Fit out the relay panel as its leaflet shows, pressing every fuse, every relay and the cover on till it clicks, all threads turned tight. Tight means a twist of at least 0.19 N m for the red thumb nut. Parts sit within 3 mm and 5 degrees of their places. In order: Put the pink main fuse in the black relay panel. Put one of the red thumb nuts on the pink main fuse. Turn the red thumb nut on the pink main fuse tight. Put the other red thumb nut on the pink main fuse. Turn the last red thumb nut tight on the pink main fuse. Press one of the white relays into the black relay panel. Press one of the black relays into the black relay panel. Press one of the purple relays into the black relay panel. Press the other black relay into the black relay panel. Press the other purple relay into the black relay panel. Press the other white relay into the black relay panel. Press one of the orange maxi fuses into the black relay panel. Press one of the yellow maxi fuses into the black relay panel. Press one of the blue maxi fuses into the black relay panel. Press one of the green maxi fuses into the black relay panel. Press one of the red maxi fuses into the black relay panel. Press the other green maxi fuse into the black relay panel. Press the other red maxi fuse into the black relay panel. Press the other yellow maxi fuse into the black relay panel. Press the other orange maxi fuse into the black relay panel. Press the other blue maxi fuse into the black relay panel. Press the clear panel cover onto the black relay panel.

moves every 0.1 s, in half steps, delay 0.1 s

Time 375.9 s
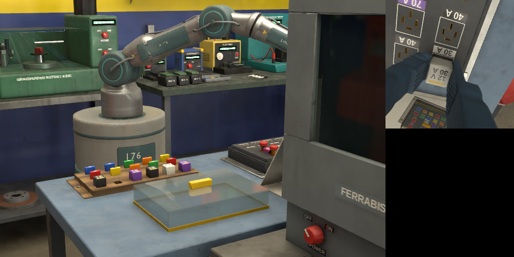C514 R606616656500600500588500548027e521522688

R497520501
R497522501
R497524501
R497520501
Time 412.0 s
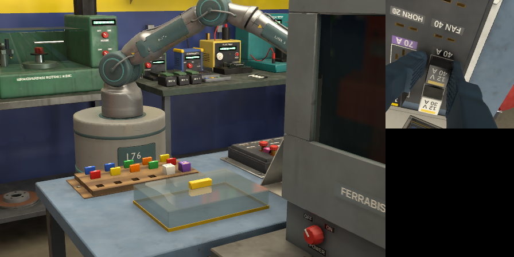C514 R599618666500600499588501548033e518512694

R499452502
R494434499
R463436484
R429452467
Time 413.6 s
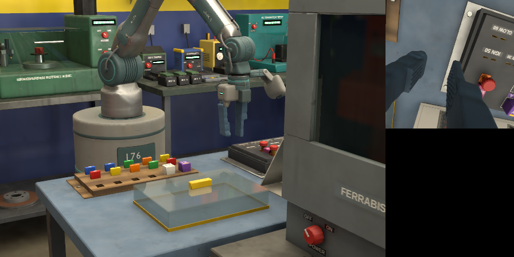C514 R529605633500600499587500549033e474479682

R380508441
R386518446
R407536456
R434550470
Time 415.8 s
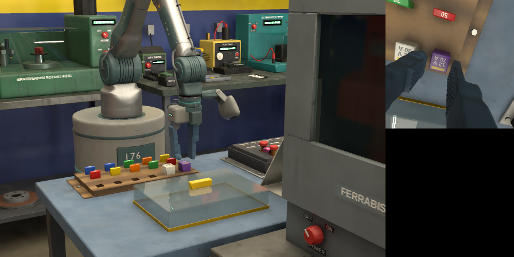C514 R499617618500600500587500548033e466481671

R499516502
R497532501
R497540501
R497532501
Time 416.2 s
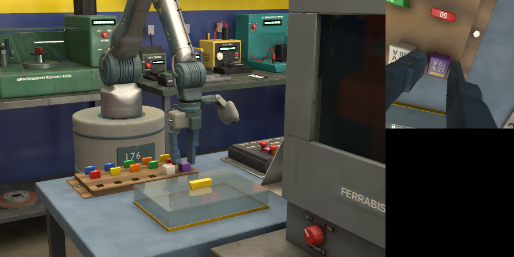C514 R499623618500600500587500548033e468484668

R497516501498500499467
hold
hold
hold
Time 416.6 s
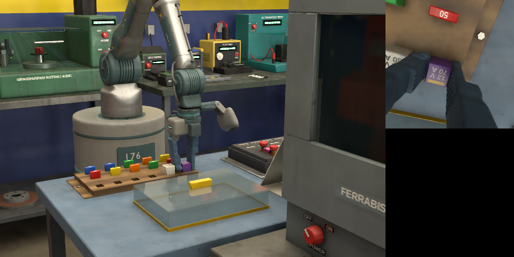C514 R499626618500600500587500548027e468485667

hold
hold
R499484502
R499458502
R502432504
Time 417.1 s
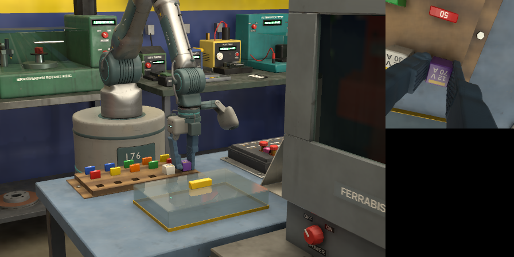C514 R499622618500600500587500548027e467483669

R509414508
R532412516
R564418529
R593442544
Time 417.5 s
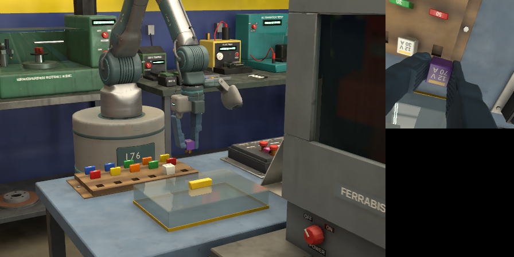C514 R505606621500600499588500548027e465477678

R610470553
R617490557
R619498558
R619498558
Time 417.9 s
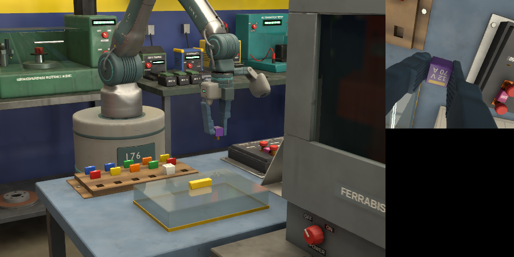C514 R529602632499600499588501548027e475478683

R618500556
R618500556
R618500556
R617498557
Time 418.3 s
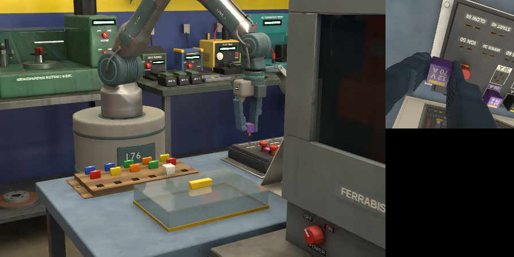C514 R553602643499600499588501548027e488484687

R617498557
R616502555
R614508554
R600522547
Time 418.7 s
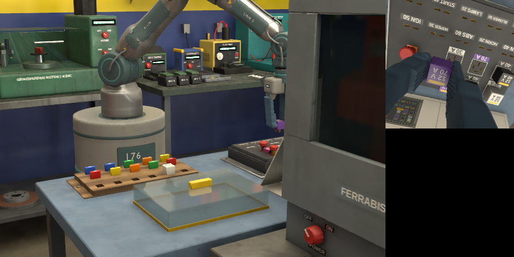C514 R577603655499600500588501548027e501493690

R576538536
R544544523
R517536510
R502520504
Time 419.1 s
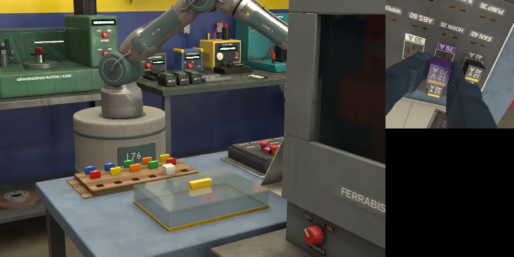C514 R588611660500600500587501548027e510502691

R497508501
R498502499500500500500
hold
hold
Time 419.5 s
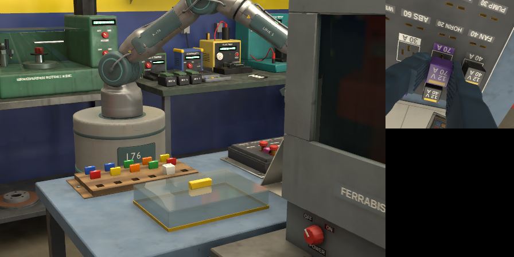C514 R589612660500600500587500548027e510503691

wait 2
R495496501
R495494501
hold
R496496500
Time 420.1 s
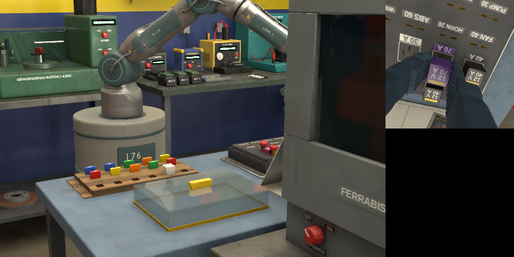C514 R588612660500600500587500548027e510503691

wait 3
R497500501
R497502501
R498506499
R497506501
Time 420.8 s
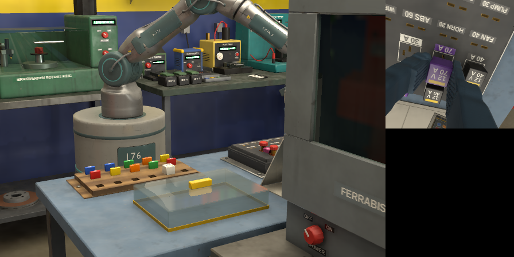C514 R588613660500600500587500548027e510503691

R497508501
R497508501
R497510501
R497510501
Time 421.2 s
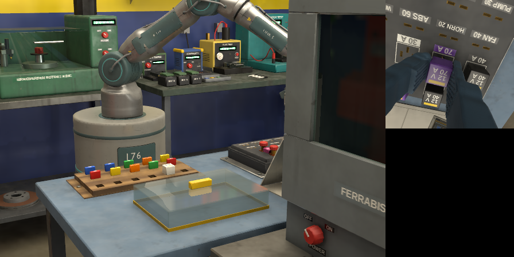C514 R588615660500600500587500548027e511504690

R496510502
R496512502
R496514502
R496518502
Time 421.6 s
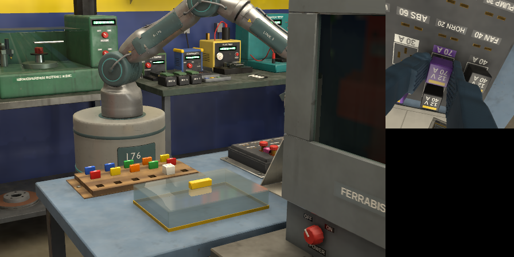C514 R588616660500600499587500548027e512505690

R496520502
R496524502
hold
hold
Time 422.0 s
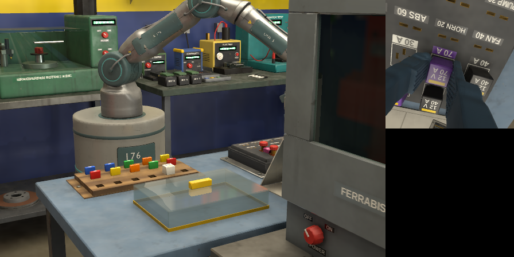C514 R588618660500600499587501548027e512506690

R496506502
R495498501500500500510
R495496501500500500506
hold
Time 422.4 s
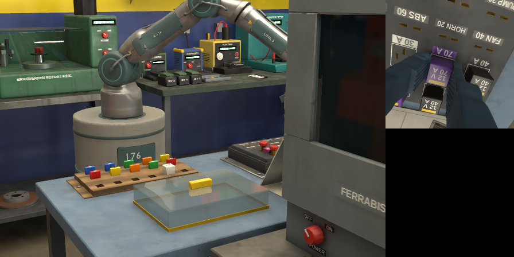C514 R588618660500600499587501548036e512505690

hold
hold
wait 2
R497490501
R499478502
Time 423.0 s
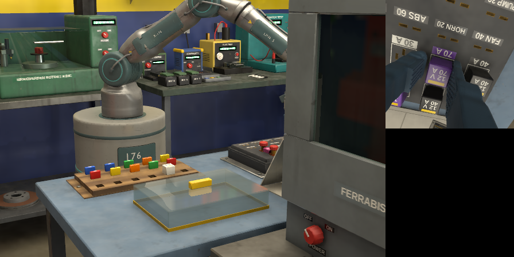C514 R588618660500600499587501548033e512505690

R499452502
R494434499
R462434485
R428452468
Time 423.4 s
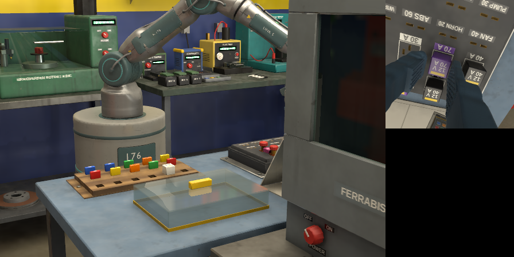C514 R588608660500600499587501548033e507499691

R396472452
R382488444
R376496443
R376498443
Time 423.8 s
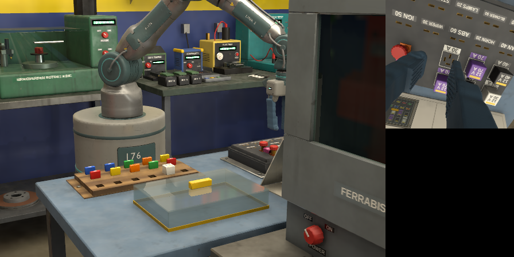C514 R567604650500600499587500548033e494488688

R376498443
R376500443
R376500443
R374500442
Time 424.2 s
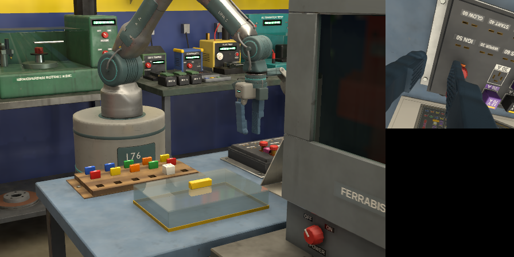C514 R543604638500600499587500549033e481481684

R374500442
R374500442
R377500441
R377502441502500501500
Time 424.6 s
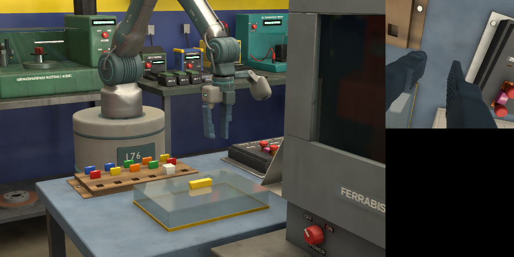C514 R517605626500600500587500549033e469477680

R379508442
R384518445
R407536456
R436550471
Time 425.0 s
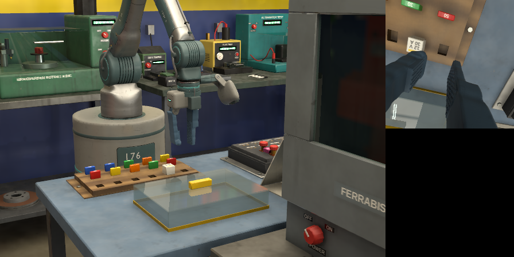C514 R494607615501600501587499549033e460478674

R467548486
R487534495
R497516501
hold
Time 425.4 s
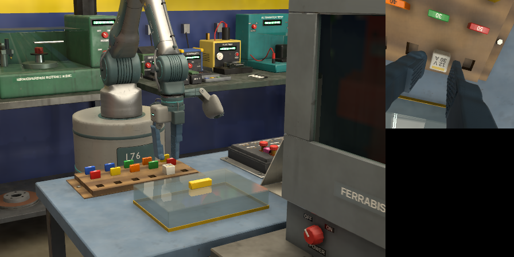C514 R488616612500600501587500549033e460481668

R499498502
hold
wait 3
R503498502
hold
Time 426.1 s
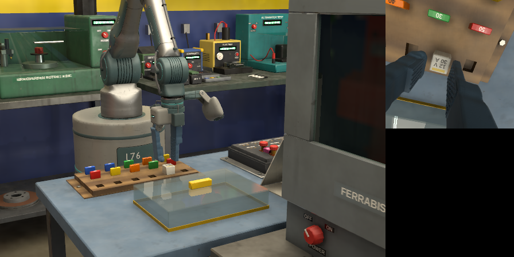C514 R488617612500600500587500549033e460481668

hold
hold
R499504502
R499512502
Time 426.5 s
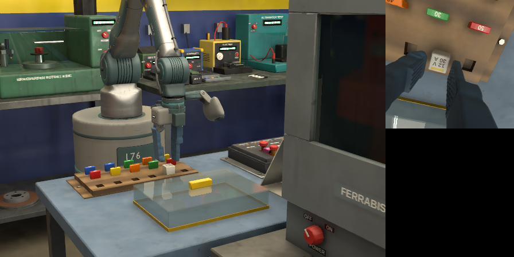C514 R488617612500600500587500549033e460481668

R497528501
R497540501
R496538502
R499524502498500499467
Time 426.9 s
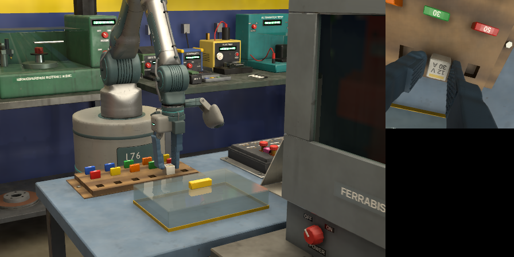C514 R488624612500600501587500549033e462485664

R499510502
R499502502
hold
R499494502
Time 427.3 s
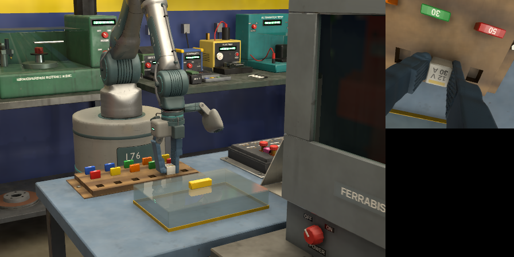C514 R488626612500600500587500549027e462485663

R499472502
R501446503
R506420506
R519410511
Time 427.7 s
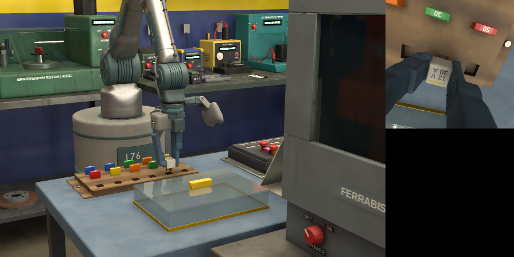C514 R488617612500600500587500549027e460481669

R549414523
R579428538
R605456550
R616480555
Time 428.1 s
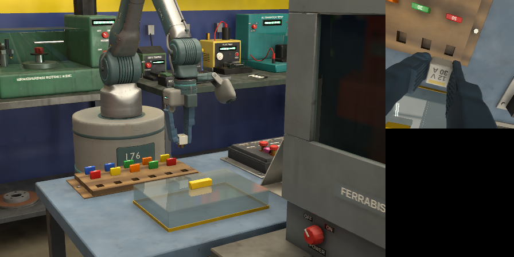C514 R502602619500600499588501548027e463476679

R620496557
R620498557
R619500558
R619500558
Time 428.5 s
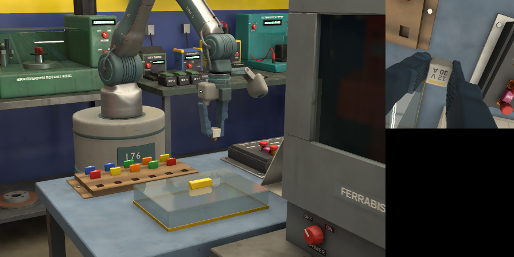C514 R526602630499600500587501548027e474478682

R620500557
R618500556
R618500556
R617500557
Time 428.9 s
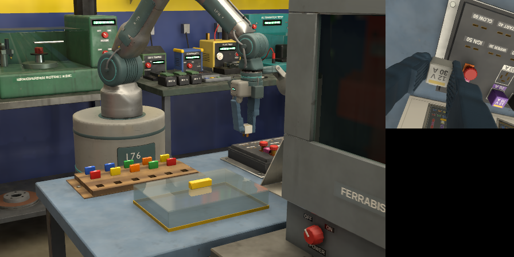C514 R551602641499600500588501548027e486484686

R616504555
R611514552
R586530542
R561544530
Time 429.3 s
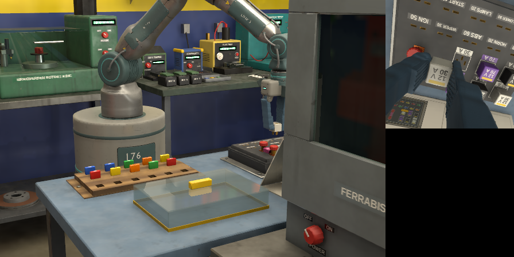C514 R573605651499600500587501549027e500493688

R531542515
R510530506
R499514502
hold
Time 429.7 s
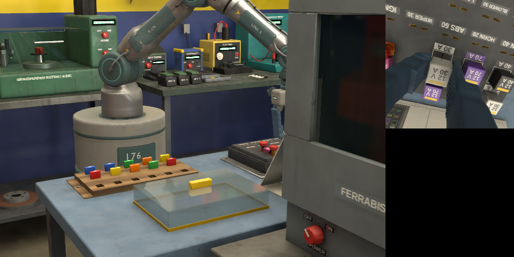C514 R577612653500600500587500549027e504497688

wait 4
R496496500
hold
hold
hold
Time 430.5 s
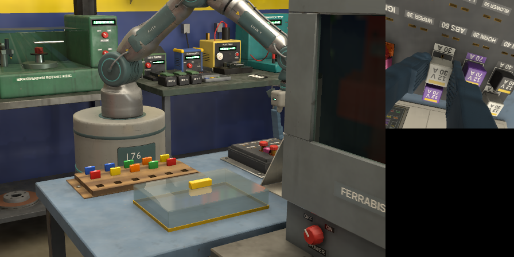C514 R577612653500600500587500549027e504497688

R497498501
R497500501
R497502501499500502500
R497506501
R497508501
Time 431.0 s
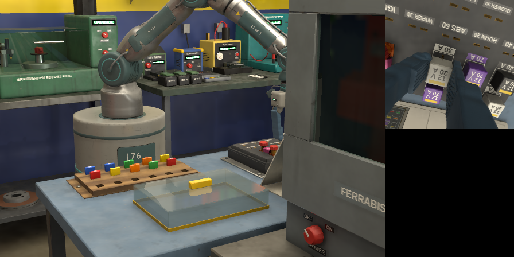C514 R577613653499600500587501549027e505498688

R497510501
R496508500
R497508501
R497510501
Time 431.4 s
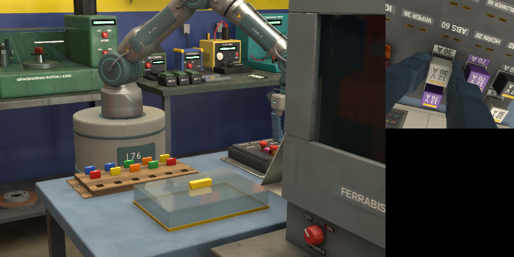C514 R577615653499600500587501549027e505499688

R497512501
R497514501
R497516501
R497520501
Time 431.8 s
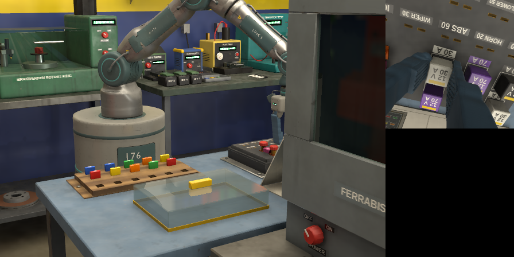C514 R577616653499600499587501549027e506500687

R496522502
R496522502
hold
hold
R496508502
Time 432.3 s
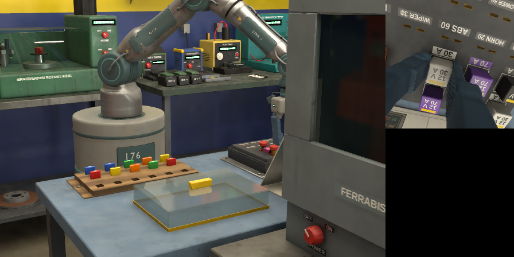C514 R577617653499600499587501549027e506500687

R495500501500500500510
R495498501500500500509
hold
hold
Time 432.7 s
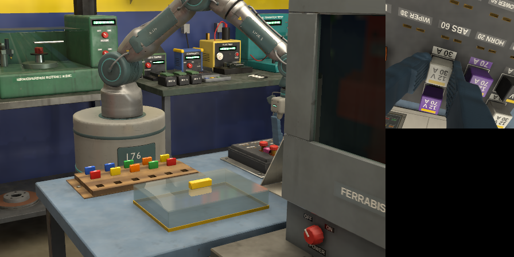C514 R577617653499600499587501549027e506500687

hold
hold
hold
hold
R495496501
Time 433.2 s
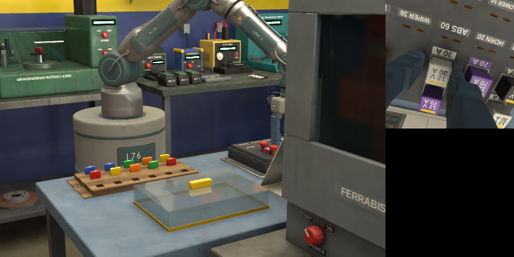C514 R577618653499600499587501549036e506500687

R496490502
R499480502
R499454502
R493434501
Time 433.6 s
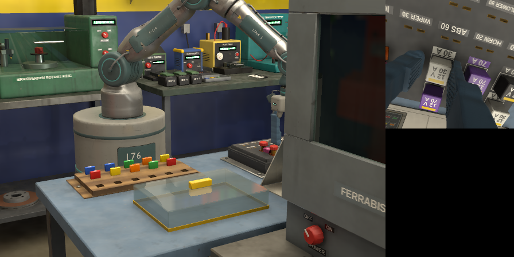C514 R577614653499600499587501549036e505498688

R462434494
R425450487
R389472481
R375486477
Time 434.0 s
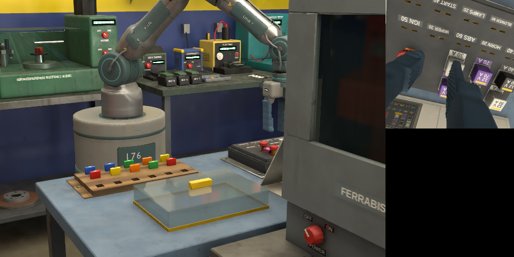C514 R564604651500600499587501549036e494488689

R368498478
R368500478
R366500477
R366500477
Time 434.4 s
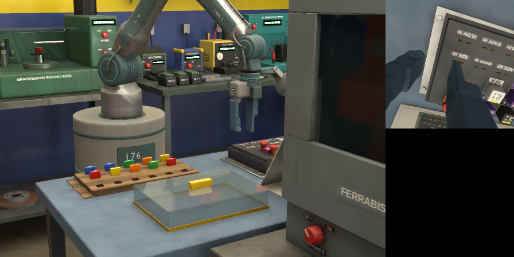C514 R538604646500600499587500549036e479478689

R366500477
R366500477
R366500477
R366500477502500501500
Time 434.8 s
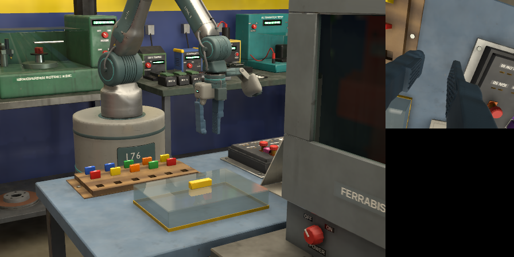C514 R511605641500600499587500549036e465472690

R366500477
R366502477
R370510477
R378522479
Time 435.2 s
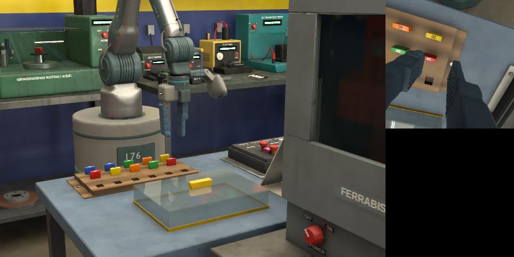C514 R485606637501600500587499549036e453469689

R406542483
R435554488
R469550494
R488534498
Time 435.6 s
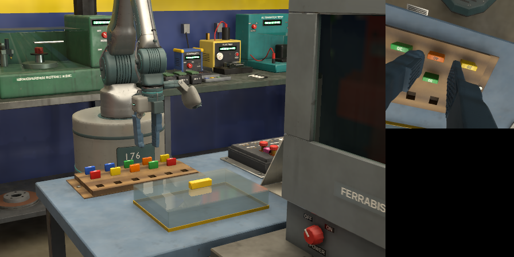C514 R471615634500600501587500549036e451471682

R497516501
R498504503
hold
hold
